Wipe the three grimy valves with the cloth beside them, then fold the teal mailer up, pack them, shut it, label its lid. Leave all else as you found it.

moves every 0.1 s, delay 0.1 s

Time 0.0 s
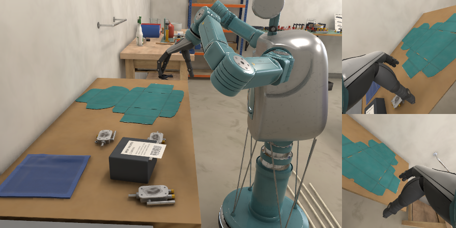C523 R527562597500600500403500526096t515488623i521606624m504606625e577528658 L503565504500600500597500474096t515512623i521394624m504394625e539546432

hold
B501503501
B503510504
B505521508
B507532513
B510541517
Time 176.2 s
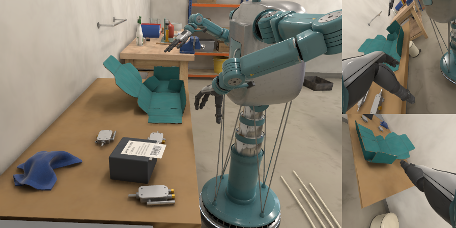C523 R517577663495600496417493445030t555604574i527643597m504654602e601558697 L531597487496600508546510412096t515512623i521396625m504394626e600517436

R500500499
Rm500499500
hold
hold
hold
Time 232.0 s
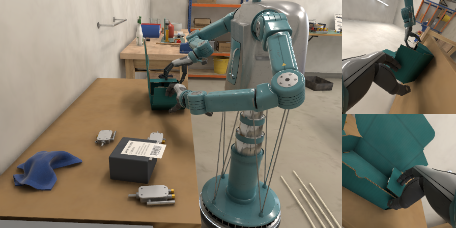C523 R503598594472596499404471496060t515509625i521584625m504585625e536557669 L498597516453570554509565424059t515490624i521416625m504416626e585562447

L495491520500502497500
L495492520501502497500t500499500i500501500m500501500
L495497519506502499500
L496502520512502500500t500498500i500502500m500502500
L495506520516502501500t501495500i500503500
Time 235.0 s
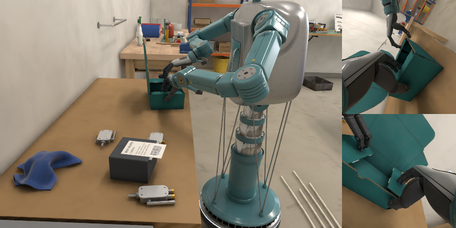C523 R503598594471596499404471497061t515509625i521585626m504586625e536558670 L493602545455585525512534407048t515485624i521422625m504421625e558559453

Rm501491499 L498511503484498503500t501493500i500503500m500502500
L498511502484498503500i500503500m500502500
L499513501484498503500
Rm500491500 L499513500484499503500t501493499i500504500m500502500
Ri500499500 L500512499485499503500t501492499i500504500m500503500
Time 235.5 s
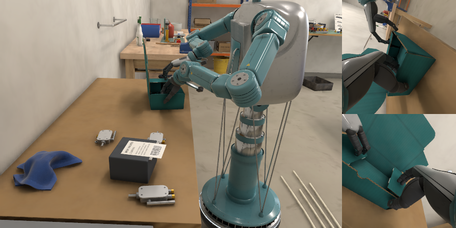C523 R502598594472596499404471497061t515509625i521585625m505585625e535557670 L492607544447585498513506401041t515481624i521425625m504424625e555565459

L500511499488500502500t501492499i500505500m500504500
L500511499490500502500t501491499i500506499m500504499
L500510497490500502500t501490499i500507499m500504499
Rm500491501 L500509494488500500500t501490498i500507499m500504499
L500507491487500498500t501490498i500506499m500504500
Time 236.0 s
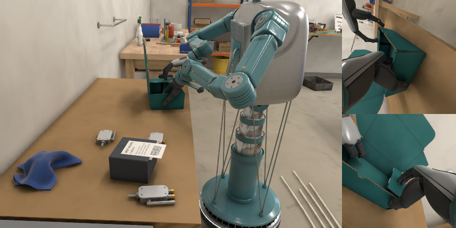C523 R502598594471596499404471496061t515509625i521584625m504585625e535557670 L492610543444581484513489401028t515473623i520432624m504430624e552568463

L499505493491500498500t501491498i500507499m500504500
Rm500491500 Lt500492499i500510498m500504500
Li500512498
L499505495499499499500t500492498i500513497m500503499
L499505494505499500500t500490497
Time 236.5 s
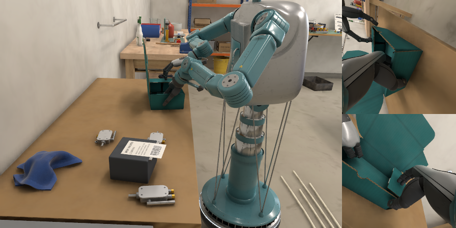C523 R502598594471596499404471496060t515509625i521584625m504585625e535557670 L492610542444580479513483402022t516470623i520431625m504434624e551568464

L499505494511499501500i501513497
Rm500491500 L500505493514500501500t500489497m500502499
L499504494514500501500t501489497i500514497m500503499
L499505494514500502500t502486496i499517495m500507498
L500504495515499502500t502486496i499518495
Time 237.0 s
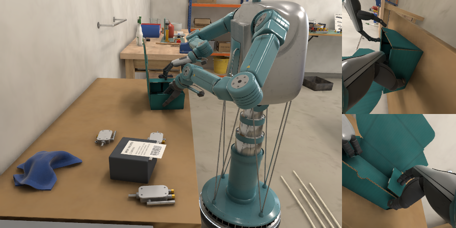C523 R502598594471596499404471496060t515509625i521584625m504585625e535557670 L492610541442581500513509401019t514467622i521432625m504434624e559566457

L500504495515499502500t503485495i499519494m500508498
L499504495515500502500t504484495m500509497
L499503496510500501500t505483495i499518494m500510497
Rm500491499 Lt505482494i499517494
Lt506483494i500516494m500509496
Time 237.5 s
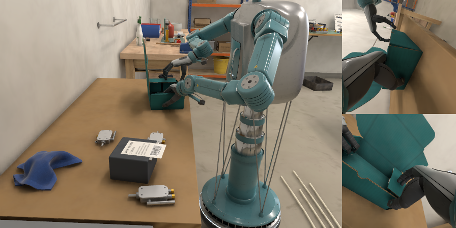C523 R502598594471596499404471496060t515509625i521584625m504585625e535557670 L492611540440579513513526404009t513463622i520441624m504438624e564564453

Lt506481494i500514495m500509497
Lt505481493i500512495
Li499512495m501508497
Rm501492500 L499502502498499503500t505485494i499510496m501507497
L499502502495498508500t505488496i499508497m500506497
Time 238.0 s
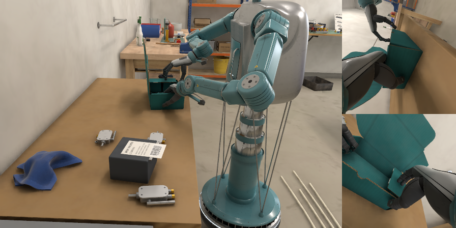C523 R502598594471596499404471496060t515509625i521584625m504584625e535557670 L492610540437577511512524404005t514462622i521444623m505441624e564565454

L499501502493497511500t505491497i500506498m500505498
L498501502493497512500t504492498i500505498m500504498
Rm501492501 L498500501494497512500t504493498i500504499
Rm501493501 L498501500495497512500t502493498i499503499m500503499
L498501500497497512500t500491498i499504499m500504499
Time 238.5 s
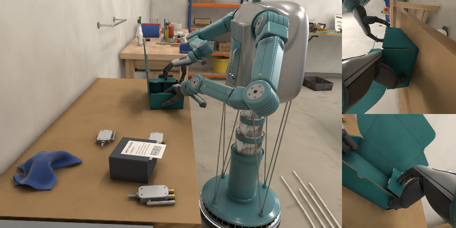C523 R502598594471596499404471497060t515509625i521584625m504584625e535557670 L491609540424565502513518402007t518464623i521444623m505441623e572574458

L497502500498498512500t498491498
L498504499498498510500
L499507499
L499510499t498490497
Rm500494500 L499511499t498490497m500505499
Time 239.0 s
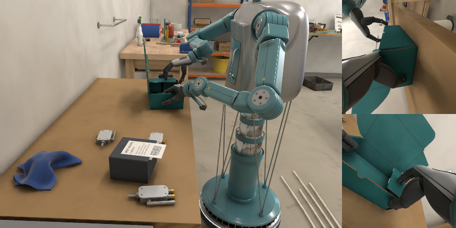C523 R503598595471596499404471497060t515509625i521584625m504584625e535557670 L491608540419558500513518403007t517464624i520444623m505441624e576577460

L499512499t499489496m500503499
L499514499
hold
L499514498
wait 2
R498504502500499496500t500494500i500506500m501500501 L498510499t501482493i500508497m500505498
R496501503501498495500t500497500i500503500m501498501 L498507499t503474488i500514494m500508496
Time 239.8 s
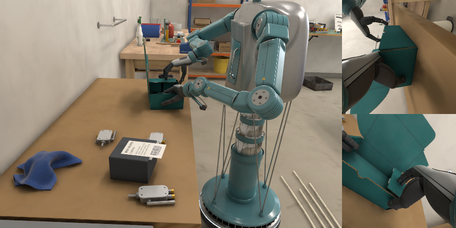C523 R503598595472596499404472496061t515509625i521585625m504584625e536557670 L491608540419559500514518403006t516464623i520444623m504442624e575577460

R494499504501498495500t500492500i500508500m500505501 Lt503473488
R493496505500498494500t501498500i500501500m500504501 L499507499
R493492507498498490500t501493500i500506500m499512501 L499507499i499514494m500508497
R494488508496498485500t500498500i500501500m500508500e501478516
R496486507494498482500t500493499i500507500m500512499e501476516
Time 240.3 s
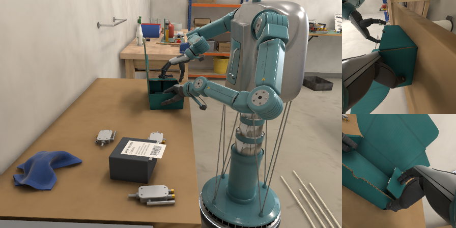C523 R501596597483599497402483493075t515501625i521592625m504591626e536551675 L491608540419559500514518403005t516463623i521445623m504442624e576577460

R496485507494499481500t500497500i501504500m500504499
R497486508494499481500t500492500i501510500m500507500
R497487508494498483500t500497500i501505500m500501500
R498491507494494491500t500494499i500507499m500506500
R498497507495491499500t500494499i500508497m500507500
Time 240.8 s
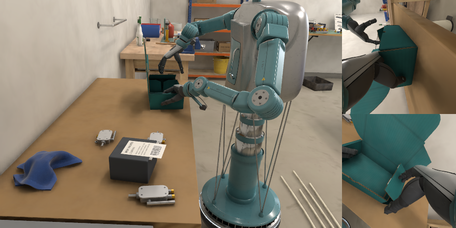C523 R501588600514598485401512490092t515494625i521602626m504600626e538542682 L491608540419558500513518403005t516463623i521445623m504442624e576577460

R499503507495489505500i500510496
R499506507495487509500i500508496
R499507507495486511500i500504498
R499507507495486511500i500503498
R498507507494486511500
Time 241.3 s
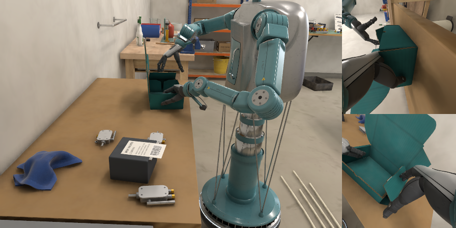C523 R500590604504598479406496465096t515488623i521608623m504607626e549543691 L491608541419558500513518403005t516463623i521445624m504442624e576577460

R497507506494486511500i501502499
R496508506494486511500
R496508506495486511500
R496507505495486511500
R496507505494486510500i501502499m500499499
